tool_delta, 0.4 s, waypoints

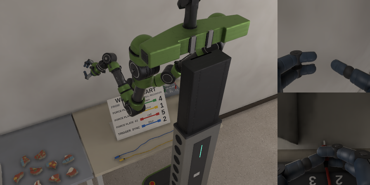R -15 1451 1521, 9 96 -27, -88 -5 -47, 0, tips 0 -7 127, 12 -1 126, -12 12 131. L -400 1056 1504, -77 35 53, -22 63 -74, 22, tips 0 20 129, 12 -19 131, -12 -19 130. Base. Camera 1487, -2 65 76, 100 3 0

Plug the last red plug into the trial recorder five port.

R498514461t500514491i500494496m500480487 L500500500500500500499t500501500i500500500m500499500 B500500500
